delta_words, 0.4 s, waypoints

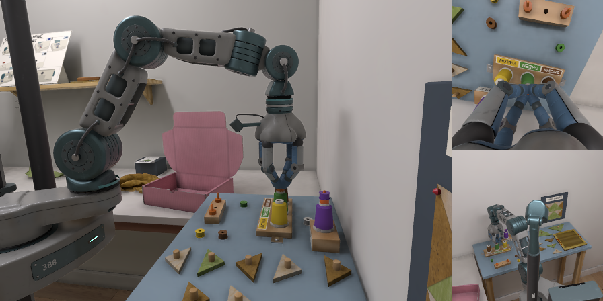R 116 209 657, 0 100 2, 71 -2 70, 0, tips 0 -9 157, 9 0 157, 0 9 157, -8 0 157. Base. Camera 301, -1 20 98, 100 5 0

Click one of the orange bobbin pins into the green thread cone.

R up 4 tipnear 1t500517489i472500480m500472480r529500479 B500500500
